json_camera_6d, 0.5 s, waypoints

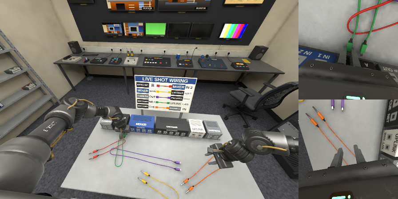R 360 357 599, -19 63 75, -8 -77 63, 34. L -205 288 848, 1 66 75, -100 -4 6, 12. Base. Camera 798, 0 -74 -67
{"right": {"position": [0.360, 0.357, 0.599], "rotation": [-0.978, -0.059, -0.199, -0.082, -0.772, 0.630], "gripper": 0.034}, "left": {"position": [-0.205, 0.288, 0.848], "rotation": [-0.070, 0.747, -0.661, -0.997, -0.044, 0.056], "gripper": 0.012}, "base": [0.000, 0.000, 0.000]}

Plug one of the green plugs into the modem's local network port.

{"right": {"position": [0.360, 0.357, 0.599], "rotation": [-0.978, -0.058, -0.199, -0.082, -0.772, 0.630], "gripper": 0.034}, "left": {"position": [-0.200, 0.180, 0.682], "rotation": [0.005, 0.747, -0.665, -1.000, 0.004, -0.003], "gripper": 0.000}, "base": [0.000, 0.000, 0.000]}
